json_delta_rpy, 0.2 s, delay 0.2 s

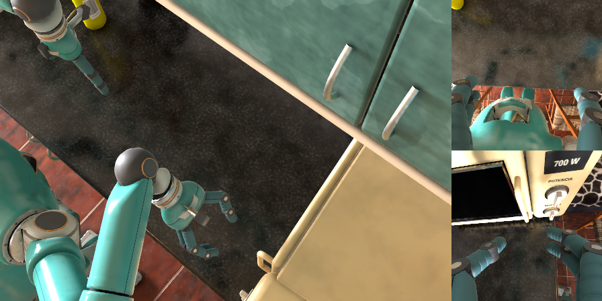R 298 -496 1137, 12 -59 -80, -99 -9 -9, 56, tips 0 -37 145, 12 35 147, -12 35 147. L 367 -60 1199, 0 0 -100, 0 -100 0, 126, tips 0 75 145, 12 -74 147, -12 -74 147. Camera 176 -705 2169, 23 28 -93, 64 -76 -7

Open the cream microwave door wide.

{"right": {"position": {"x": -2.2, "y": -9.6, "z": -5.3}, "rotation": {"roll": -2.1, "pitch": 1.6, "yaw": 5.5}}}
